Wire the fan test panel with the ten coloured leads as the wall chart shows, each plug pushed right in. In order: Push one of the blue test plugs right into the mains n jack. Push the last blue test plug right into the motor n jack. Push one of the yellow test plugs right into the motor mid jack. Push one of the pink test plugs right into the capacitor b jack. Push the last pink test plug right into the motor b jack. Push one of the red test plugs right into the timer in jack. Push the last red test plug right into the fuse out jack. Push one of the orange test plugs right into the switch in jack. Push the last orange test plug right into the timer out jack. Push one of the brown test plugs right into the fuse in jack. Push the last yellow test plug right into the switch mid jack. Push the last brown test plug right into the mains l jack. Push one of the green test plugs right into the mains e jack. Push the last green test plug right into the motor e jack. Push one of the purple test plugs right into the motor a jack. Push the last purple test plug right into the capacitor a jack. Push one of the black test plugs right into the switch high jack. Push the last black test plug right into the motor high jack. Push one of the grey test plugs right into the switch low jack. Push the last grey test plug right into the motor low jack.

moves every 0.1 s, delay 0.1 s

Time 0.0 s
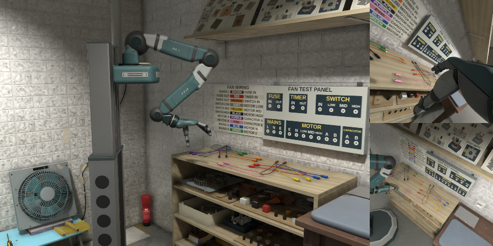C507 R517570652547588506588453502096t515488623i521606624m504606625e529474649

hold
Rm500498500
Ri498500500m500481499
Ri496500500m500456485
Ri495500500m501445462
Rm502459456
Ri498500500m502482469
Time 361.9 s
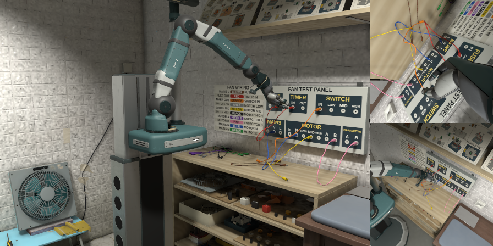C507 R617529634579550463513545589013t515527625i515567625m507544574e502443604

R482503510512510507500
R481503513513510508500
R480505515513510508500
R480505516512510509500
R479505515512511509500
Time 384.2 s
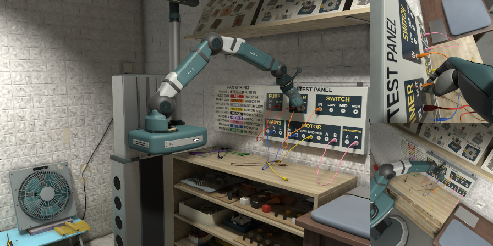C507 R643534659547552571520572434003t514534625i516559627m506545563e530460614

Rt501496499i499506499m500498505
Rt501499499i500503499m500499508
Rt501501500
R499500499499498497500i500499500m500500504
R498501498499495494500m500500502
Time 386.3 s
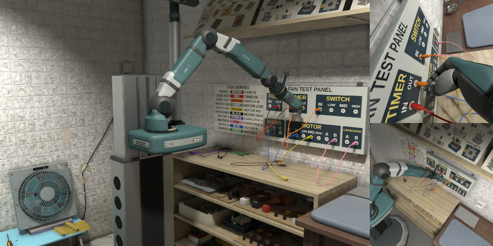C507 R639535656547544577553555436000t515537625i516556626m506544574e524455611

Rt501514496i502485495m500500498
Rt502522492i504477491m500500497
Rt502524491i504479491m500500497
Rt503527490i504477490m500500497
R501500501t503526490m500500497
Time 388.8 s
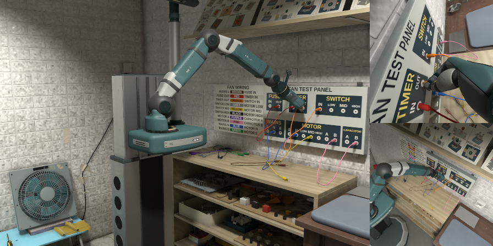C507 R643534660546544577554555436000t508543624i519541622m507544568e526457613

Rt509518494i501492496m500500498
R501501499t509519494i502491496
Rt509521493i502491495m500500498
R500501497t510520493
R497502495t509511496i500500499m500500501
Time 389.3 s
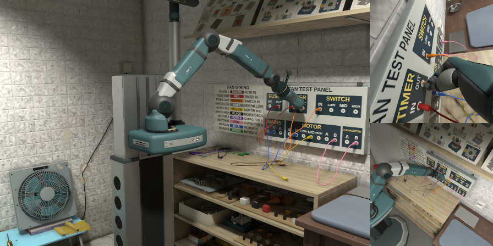C507 R643533660546544577554555436000t507543624i519540622m506544566e526457613

R494503493t508496499i498514503m500500502
R495503493t508487500i497523504m500499508
R498501495t507487501i497523505m500499508
R497501495t506488501
R497501492500501501500i497523506
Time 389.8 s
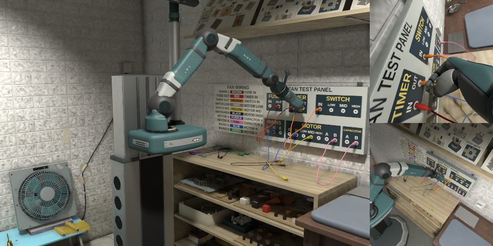C507 R641533658547544577554555436000t511535624i518545620m507543572e525456612

R498503492t501498500i496525506
Ri496525505
Rt501500500i497516502
Ri500498500
Ri501492499
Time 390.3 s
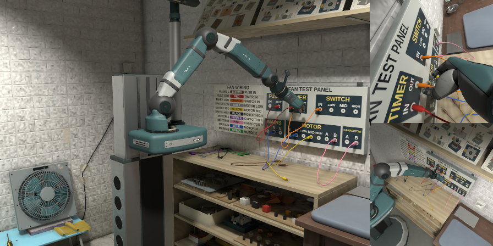C507 R640534656547544576553555436014t514529624i514573626m507543574e524455611

Ri501492499
hold
Ri500498500
hold
Ri500498500
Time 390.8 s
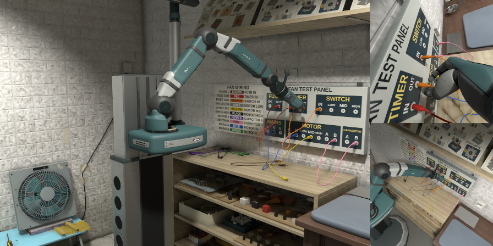C507 R640534656547544576553555436009t515529624i515565625m507543574e524455611

R498502500502501498500t501503500i501496499
R495505501506503496500t500500501i500498500
R495505501505503497500t500504500i500496500
R498503501t500504500
Rt500505500i500495500
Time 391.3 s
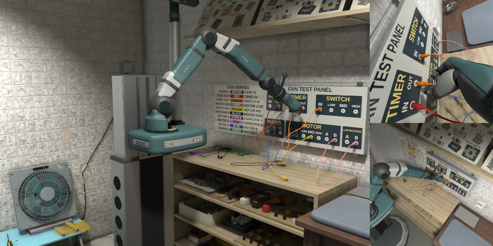C507 R639535656551538577553557437006t515531625i515561625m507543574e523455611

Rt500504500i501495500
Rt500504500i501495500
Rt500505500i501495500
Rt500502500i500499500
Rt501507498i501492497m500500499
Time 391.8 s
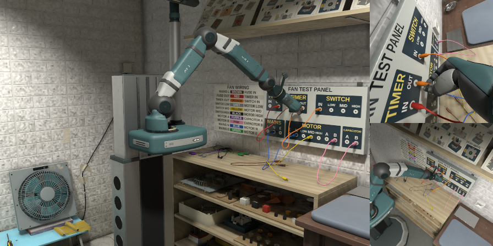C507 R639535657551538577553557437000t515537625i516556626m507543574e523455611

Rt501513495i502485494m500500497
Rt502520492i504479491
Rm500500497
R500499501t502519492i504480491m500500497
R501498500498499501500i504480491m500500497
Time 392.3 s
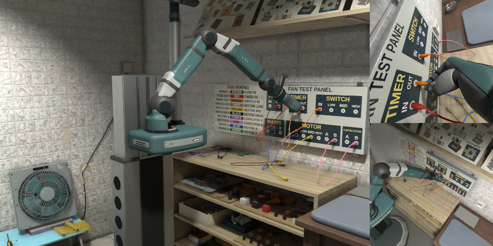C507 R639535656551538577553557437000t515539624i516554625m507543571e523455611

R502496499495497503500t502520492i504479491m500500497
R504496500495497503500m500500497
R504497501m500500497
R505497503m500500497
R507497505m500500497
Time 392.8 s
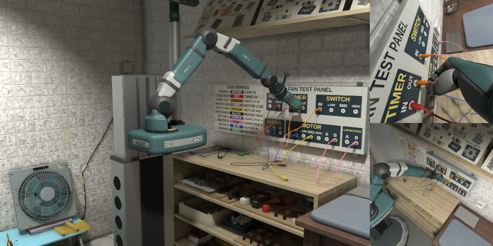C507 R639535656547544577553556436000t513543623i517550625m507543566e524455611

R509497506m500501498
R511497508500499499500m500501498
R512496510m500501499
R513495510
R509494506
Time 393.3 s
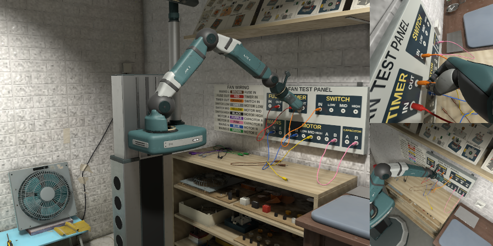C507 R641535658546545577553556436000t511546622i517551625m507545563e525457612

R506493504
hold
hold
hold
hold
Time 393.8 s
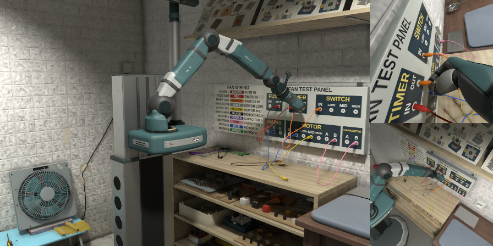C507 R642536658546545577553556436000t508547621i517551625m507545563e526457612

hold
R502494501
R499495499t508506498i502487494m500500502
R499495499t507494502i500501499m500497504
R499495498t507485503i499511500m500499509
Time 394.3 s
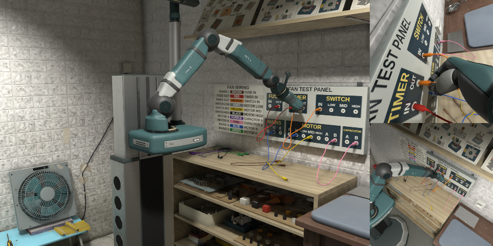C507 R641536658546545577553555436000t509547621i517551625m507545563e525456612

R497494495501501499500t507483503i499512500m500500506
R495494493t507485503i499512500m500500505
R496497495t504491501i499506500m500500503
Rt500498500i499501500
Rt499501500m499501502
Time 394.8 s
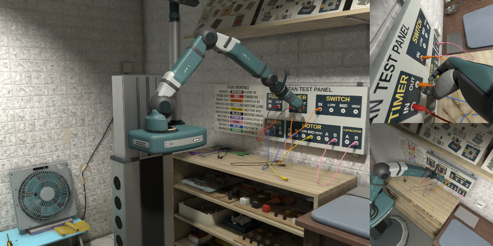C507 R640533656547544577553555436011t516528625i515565625m507543572e523455611

Rt499503500
R499500499
hold
hold
hold
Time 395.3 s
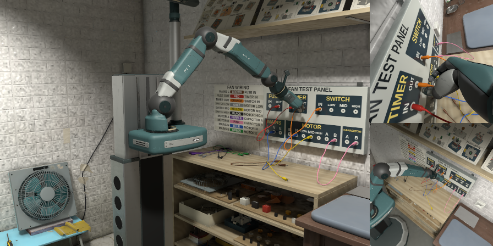C507 R640534656547544576553555436009t516530624i515565625m506544574e523455611

hold
R500500500t499501500i500500501
R499503500t500503499i501498500
R497505501t500509498i501492498m500500498
Rt500504500i500494500m500500501
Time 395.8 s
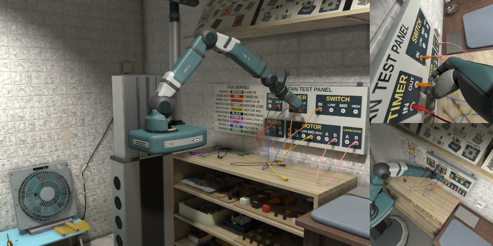C507 R640534656547544577553555436008t515531624i515565626m506544574e523455611

Ri500497501m500500501
Rt500501501i500498501
Rt500503500i501495500
R500500500t500504500i501494500
Rt500504500i501494500
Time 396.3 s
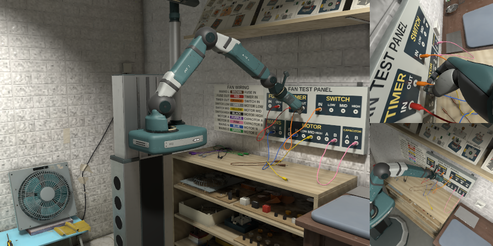C507 R639535656547544577553555436000t515536624i516557626m506544574e523455611

Rt500504499i500495498
Rt501511496i502488495m500500497
Rt502522492i504478491
Rt502520493i504480492m500500497
R501500500t501513496i502486495m500500497
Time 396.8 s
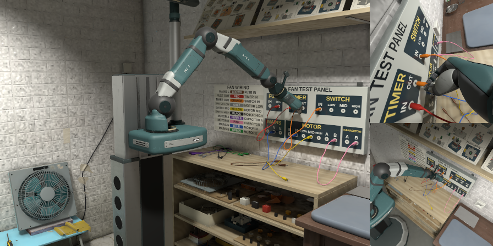C507 R639535656547544577553555436000t515538624i516554626m506544572e523455611

R501500501t501511497i502489496m500500497
R502498502t501512496i502488495m500500497
R504497503t502514495i503485494m500500497
R506498504t502516494i503483493m500500497
R506499506t502518493i503481492m500500497
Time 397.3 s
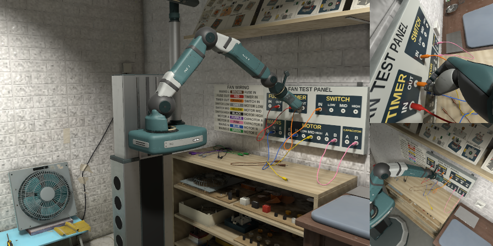C507 R640534656547544577553555436000t514538625i516554626m506544568e524455611

R507499507500499500500t503520492i504479491m500500497
R508499508t504522491i503477490m501500497
R508499509t503522491m500501498
R508500509
R508501509m500501499
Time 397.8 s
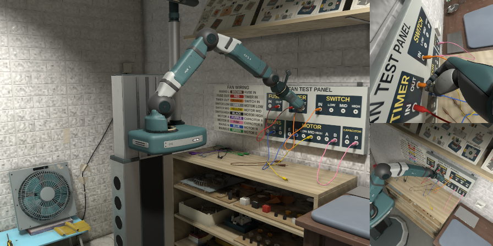C507 R641534657547544577553556436000t512538624i517552625m506544563e525456612

R508501510500499499500
hold
hold
Rt506521492i503482492
hold
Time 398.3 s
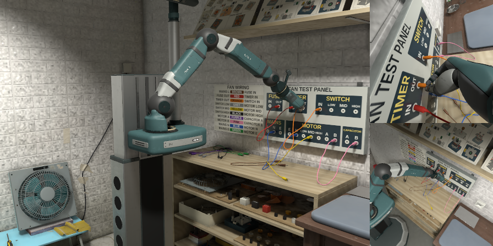C507 R641534657546544577553555436000t511538624i517551625m506545562e525456612

Rt506522491i503481491
R508501510
hold
hold
hold
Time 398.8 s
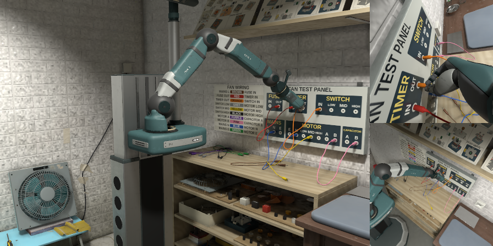C507 R641534657546545577553556436000t512538624i518550625m506545562e525456612

R503502507
R499503504500500499500t505515495i501490495m500499503
R499503504t503502499i499503499m500499506
R499501503t503497500i498507500m500499510
R498496497500501500500t503488500i498516501m500500506
R494491488500502500500t502487500i497517500m500500506
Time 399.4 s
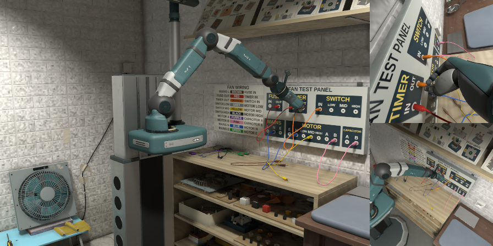C507 R641534657547544577553555436000t514538624i517554625m506544569e524456611

R484487478500502500500t500492500i498511500m500500502
R474486473499502501500i499502500m500500502
R463489477498501502500
R455494483496498503500t500501500
R452499489493495504500
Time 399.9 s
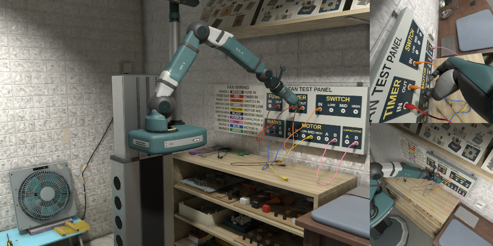C507 R630528646549545575550555433014t515526624i515568625m507544574e513448606

R452502494491491504500i500499500
R458506500490488504500
R466508504489487503500
R473510506489486502500
R477510508489485501500
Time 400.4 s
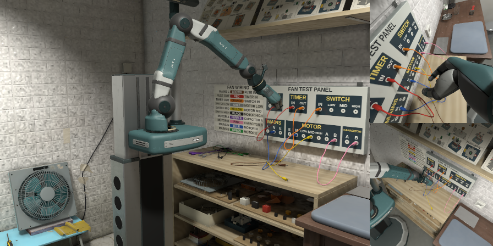C507 R606530643534560573558547434013t515527624i515567625m507544574e497442602

R479510510489484501500
R480510510490484501500
R481510510490485501500
R481510510490485501500
R481510509491484501500
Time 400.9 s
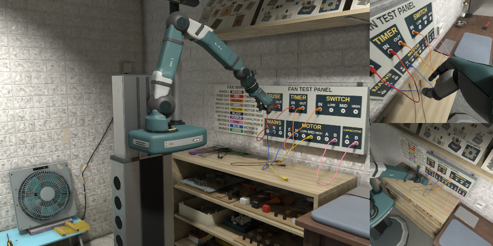C507 R594536648513574566575536445013t515527624i515567625m507544574e494441602

R482510509491485501500
R484509508492487501500
R487507507494489500500
R493503505497494500500
hold
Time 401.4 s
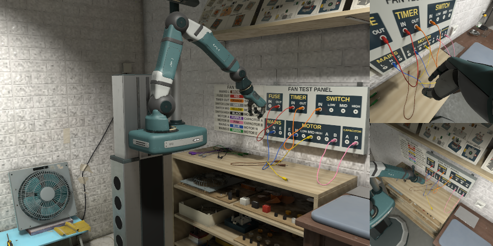C507 R585542651496583555587530461013t515527624i515567625m507544574e493441603

hold
R500500500
B499500500
B491500499
B476500497
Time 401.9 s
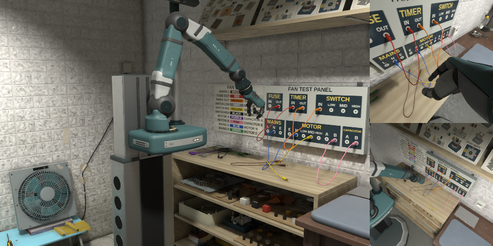C507 R584542652495584554588530462013t515527624i515567625m507544574e493441603

B460500494
B451500493
B450500493
B457500493
B469500495
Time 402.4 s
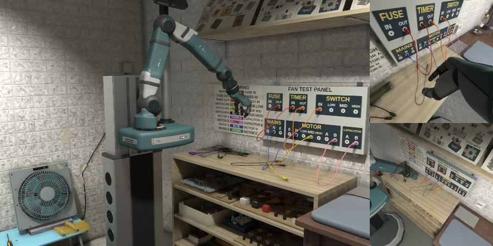C507 R570542667496584554587530461013t515527624i515567625m507544574e480441618

B486500497
hold
hold
hold
hold
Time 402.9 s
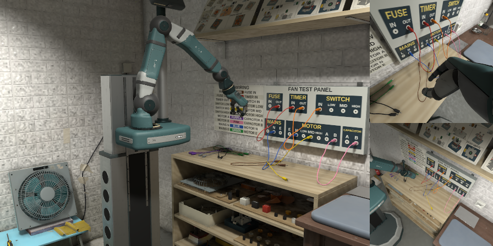C507 R568542670496584555587530460013t515527624i515567625m507544574e475441624

hold
hold
hold
hold
R501509501498496499500
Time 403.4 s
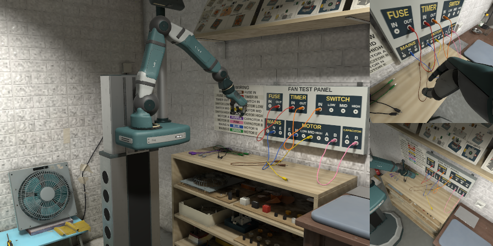C507 R567542670496584555587530460013t515527624i515567625m507544574e475441624

R503519502495492499500
R504528504493489499500
R504534505492486498500
R504538506491484498500
R505540506491483498500
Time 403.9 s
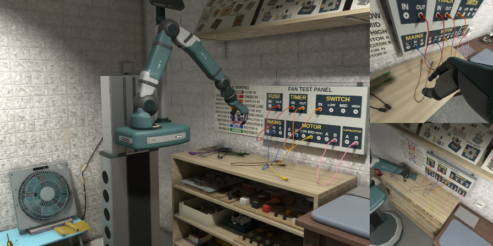C507 R569556672489589543594524475013t515527624i515567625m507544574e484444628

R505540506491483497500
R504540506491483497500
R504539505491483497500
R504539506491483498500
R504540506492483498500
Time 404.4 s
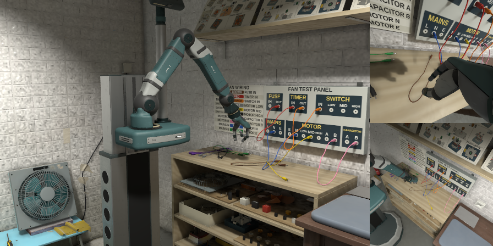C507 R571578674482596522598518503013t515527624i515567625m507544574e500453636

R504539506492483497500
R503536505492484497500
R503533505493485498500
R503526504495489498500
R502518502496492499500
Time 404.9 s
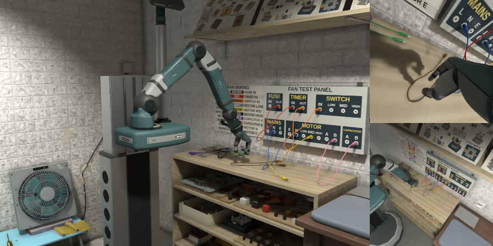C507 R573598677482598502594517530013t515527624i515567625m507544574e514465643

R500510500498496499500
R500503500
hold
R500499500500500500500
R500501500
R500506500
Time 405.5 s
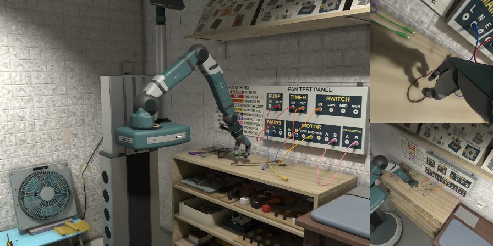C507 R573601677483598499592517534013t515527624i515567625m507544574e516469645

R499510500
R496510503500499500500
R492507507500498500500
R490503509500497500500
R489501510500497500500
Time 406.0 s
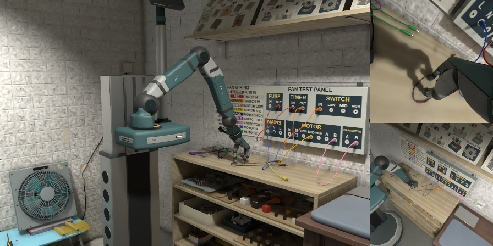C507 R571605679483598499592517536013t515527624i515566625m507544574e518471647

R488500511500497500500
R488500511500497500500
R488500511500497500500
R488500511500497500500
R488500510500497500500
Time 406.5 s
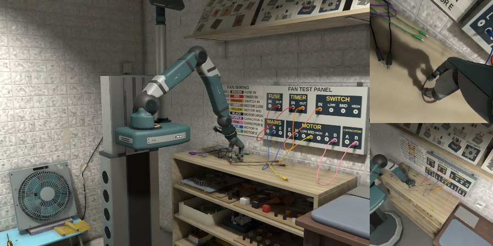C507 R565605684483599498590516541013t515527624i515566625m507544574e515471650

R487500509500497500500
R485500505500497500500
R484500502
R484500500500498500500
R484500499500498500500
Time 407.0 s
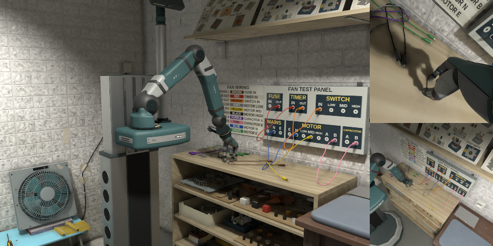C507 R558605687483599497587516546013t515527624i515566625m507544574e513469652

R484500499500498500500
R485500500500498501500
R484500500500498501500
R484500500500498500500
R484500499500498500500
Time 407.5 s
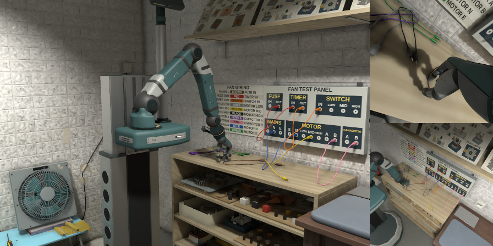C507 R549605686483599496586516549013t515527624i515566625m507544574e510467653

R485500499500498500500
R485500500500498500500
R484501500500498500500
R484500500500498500500
R484500499500498501500
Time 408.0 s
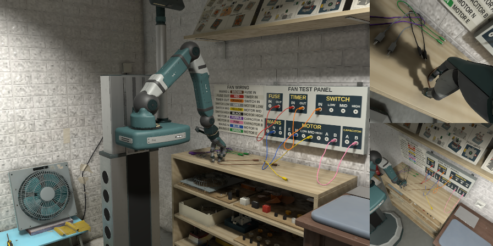C507 R541605686484599496584516552013t515527624i515567625m507544574e507465654

R487497500500498501500
R490493500500498500500
R494489500
R498487500
R500491500
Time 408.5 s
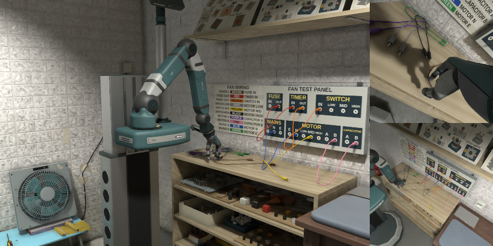C507 R536602686484599495582516555013t515527624i515567625m507544574e503462653

hold
hold
hold
hold
hold
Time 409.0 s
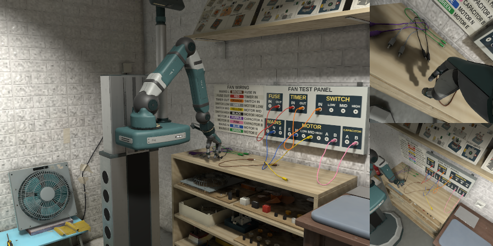C507 R536600686484599495582516555013t515527624i515567625m507544574e502460652

hold
R499495500500497498500
R499489500499493496500
R500485500499490493500
R503484501499488491500
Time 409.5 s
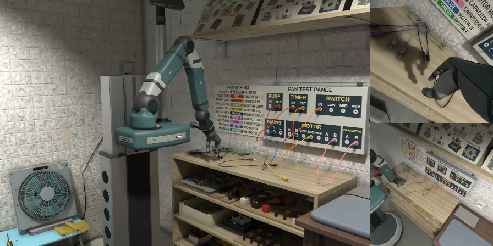C507 R536597686488599493579513560013t515527624i515567625m507544574e500459651

R508487502498488489500
R513492502498488489500
R517495502497488488500
R520497502497488487500
R521498502497488487500
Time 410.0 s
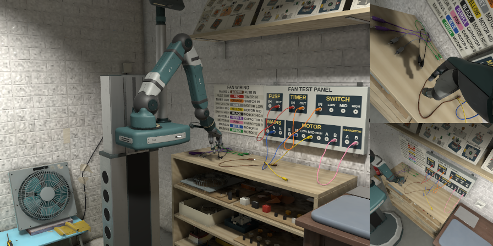C507 R543592687511599489564501577013t515527624i515567625m507544574e498456649

R522500502496489487500
R523501502496489486500
R523501502496489486500
R523500502495490486500
R523501502495490486500
